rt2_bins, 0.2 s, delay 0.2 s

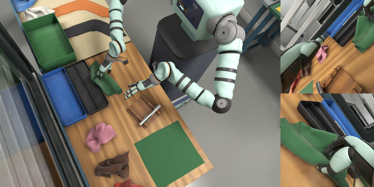R 548 -27 832, 0 0 -100, 99 15 0, 32, tips 13 19 104, 18 62 105, 3 65 105. L 456 188 912, 20 -1 -98, -98 0 -20, 24, tips 47 -87 63, 22 -121 81, 4 -126 89. Base. Camera 751 552 1938, -27 -31 -91, -87 49 8

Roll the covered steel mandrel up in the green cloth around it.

0 128 128 124 128 128 128 133 128 128 128 128 128 128 128 128 128 128 128 128 128 128 128 179 128 128 128 128 128 128 128 128 128 128 128 128
